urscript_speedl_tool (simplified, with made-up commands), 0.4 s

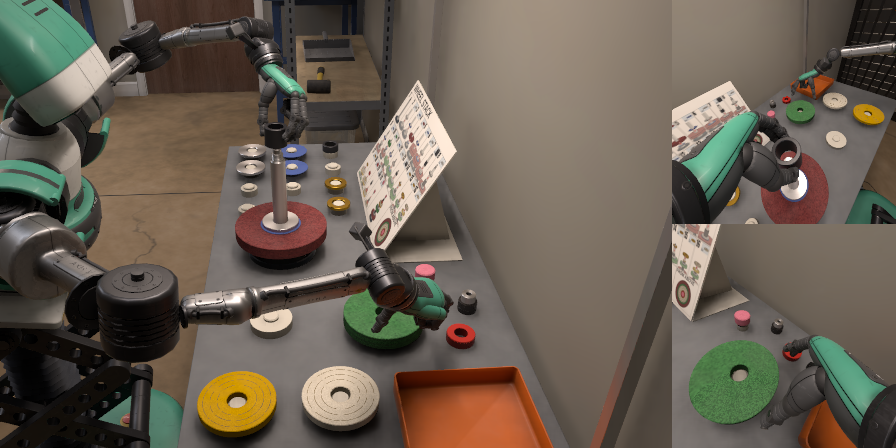R 126 711 826, -14 94 31, 91 0 41, 96, tips 15 -12 123, 24 105 124, 6 106 125, -10 40 66, -21 39 60. L -117 508 1153, -21 88 -44, -91 0 42, 38, tips 16 -18 124, 24 -72 125, 5 -72 125, -10 -43 56, -22 -42 51. Base. Camera 1574, 0 53 85, 100 0 0

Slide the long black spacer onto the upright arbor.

right: speedl(in_tool([0.000, 0.000, 0.000, 0.00, 0.00, 0.00]), a=5)
right: rq_move(0)
right: set_thumb([0.000, 0.000, 0.000])
right: set_index([0.000, 0.000, 0.000])
right: set_middle([0.000, 0.000, 0.000])
right: set_ring([0.000, 0.000, 0.000])
right: set_little([0.000, 0.000, 0.000])
left: speedl(in_tool([-0.036, -0.002, 0.058, 0.03, -0.06, 0.03]), a=5)
left: rq_move(191)
left: set_thumb([0.000, 0.000, 0.000])
left: set_index([0.000, 0.000, 0.000])
left: set_middle([0.000, 0.000, 0.000])
left: set_ring([0.000, 0.000, 0.000])
left: set_little([0.000, 0.000, 0.000])
set_base([0.000, 0.000, 0.000])
